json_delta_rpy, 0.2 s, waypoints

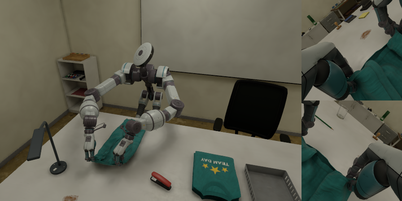R 1057 -95 93, 10 3 -99, 96 28 10, 0, tips 21 55 150, 32 68 154, 6 66 152. L 1037 106 95, 10 -2 -100, -96 27 -10, 1, tips 21 -49 152, 27 -72 155, 6 -70 154. Base. Camera 1821 518 1051, -84 -22 -49, -26 96 1

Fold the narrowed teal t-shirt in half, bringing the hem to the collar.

{"right": {"position": {"x": -0.4, "y": 0.3, "z": 0.6}, "thumb": {"thumb_x": 4.1, "thumb_y": 24.4, "thumb_z": -11.6}, "index": {"index_x": -3.0, "index_y": -19.0, "index_z": -8.8}, "middle": {"middle_x": 0.3, "middle_y": -6.1, "middle_z": -3.1}}, "left": {"position": {"x": -0.4, "y": 0.0, "z": 0.6}, "rotation": {"roll": 0.1, "pitch": -0.1, "yaw": -0.1}, "grip": 0.00, "thumb": {"thumb_x": 4.3, "thumb_y": -29.4, "thumb_z": -13.1}, "index": {"index_x": 1.9, "index_y": 24.0, "index_z": -10.0}, "middle": {"middle_x": 0.5, "middle_y": 10.6, "middle_z": -5.0}}, "base": {"forward": 0.0, "left": 0.1, "turn_left": 0.0}}
